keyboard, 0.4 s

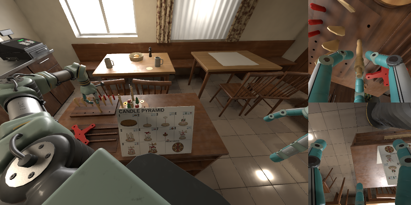R 377 276 125, 0 100 0, -84 0 54, 142, tips 0 -82 147, 71 41 147, -71 41 147. L -432 518 546, 0 100 0, 90 0 -44, 30, tips 0 23 146, 20 -12 146, -19 -11 146. Base. Head 33 44. Camera 667, 0 70 72, 100 0 0

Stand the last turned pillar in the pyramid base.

L> f9
